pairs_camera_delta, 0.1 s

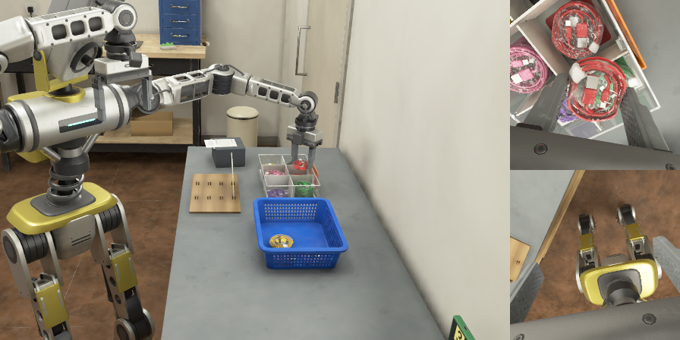R -297 -138 1219, -3 91 41, -69 28 -67, 110. L 157 -25 1771, -4 91 41, 77 29 -57, 52. Base. Camera 805, 4 -91 -41

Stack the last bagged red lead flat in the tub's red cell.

R: position x=+0 y=+0 z=+0 | L: position x=-1 y=-10 z=+37 rotation rx=+0.1 ry=+0.0 rz=+0.0 grip=-1 | base forward=+0 left=+0 turn_left=+0.0
